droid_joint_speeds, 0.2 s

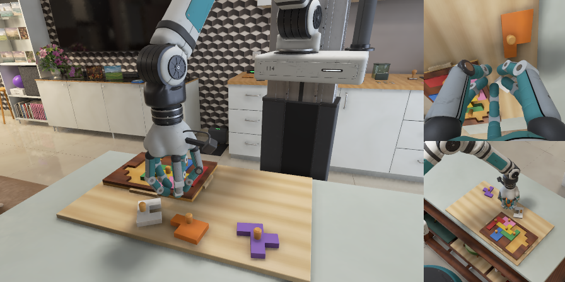R joints 10 50 90 -1 41 50, 637 -98 74, -1 -1 -100, 52 -85 0, 25, tips 0 -20 146, 20 -6 146, 12 17 146, -12 16 146, -19 -6 146. Torso joints 744. Camera 1006 219 376, -79 -47 -38, -50 87 -3

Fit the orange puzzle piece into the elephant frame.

[-0.32, 0.21, -0.34, 0.04, 0.12, 0.37, 0.84, 0.000, 0.000, 0.000, 0.000, 0.000, 0.000, 0.000, 0.000, 0.000, 0.000, 0.000, 0.000, 0.000, 0.000, 0.000, 0.000]
